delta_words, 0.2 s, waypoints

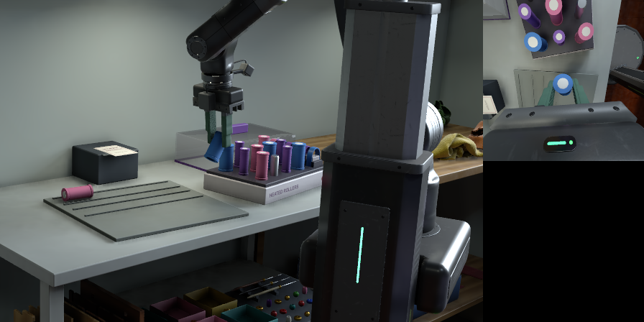R -28 372 1734, 7 99 9, 75 1 -67, 33. Base. Camera 514, 1 23 97, 100 -6 0

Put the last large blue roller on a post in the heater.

R right 38 up 18 away 21 tipaway 8 ccw 2 tipright 7 close 10 B500500500
